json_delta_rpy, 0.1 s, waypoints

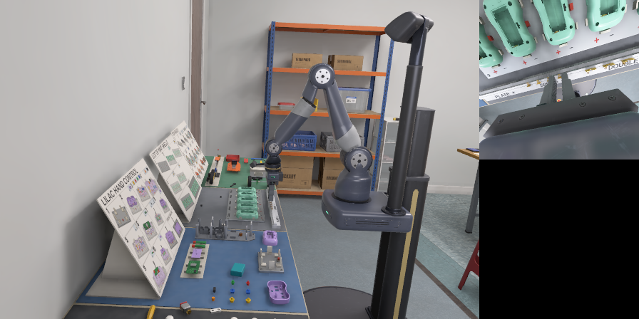R 398 -17 40, -1 1 -100, 0 -100 -1, 13. Base. Camera 542 1524 582, 0 -97 -24, -100 -1 4

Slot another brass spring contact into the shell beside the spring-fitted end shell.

{"arm": {"position": {"x": -0.1, "y": 0.1, "z": -10.0}}, "base": {"forward": -0.1, "left": 0.6, "turn_left": 0.0}}
